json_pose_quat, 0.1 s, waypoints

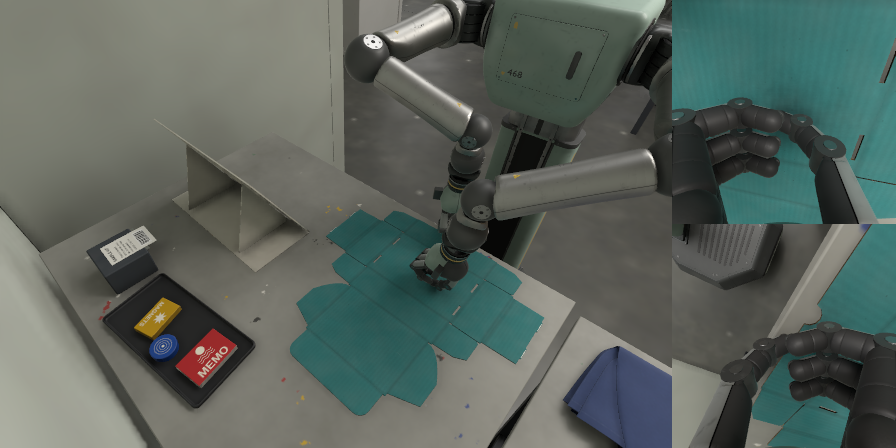R 353 -41 821, 0 -1 -100, 85 52 -1, 0, tips 0 0 145, 23 11 108, 0 12 109, -23 11 108. L 534 31 818, -10 -18 -98, 3 98 -18, 0, tips 0 -3 143, 23 -11 108, 0 -11 108, -23 -11 108. Base. Camera 1096 234 1583, -52 -48 -71, -66 75 -3
{"right": {"position": [0.353, -0.041, 0.821], "rotation": [0.003, 0.491, 0.871, -0.006], "gripper": 0.000, "thumb": [0.000, 0.000, 0.145], "index": [0.023, 0.011, 0.108], "middle": [0.000, 0.012, 0.109], "ring": [-0.023, 0.011, 0.108]}, "left": {"position": [0.534, 0.031, 0.818], "rotation": [0.046, -0.018, -0.995, 0.091], "gripper": 0.000, "thumb": [0.000, -0.003, 0.143], "index": [0.023, -0.011, 0.108], "middle": [0.000, -0.011, 0.108], "ring": [-0.023, -0.011, 0.108]}, "base": [0.000, 0.000, 0.000]}

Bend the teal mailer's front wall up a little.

{"right": {"position": [0.353, -0.041, 0.818], "rotation": [0.003, 0.487, 0.873, -0.005], "thumb": [0.000, 0.001, 0.144], "index": [0.023, 0.011, 0.110], "ring": [-0.023, 0.011, 0.110]}, "left": {"position": [0.533, 0.030, 0.810], "rotation": [0.040, -0.020, -0.995, 0.087], "thumb": [0.000, -0.001, 0.145], "middle": [0.000, -0.011, 0.109]}, "base": [0.000, 0.001, -0.001]}
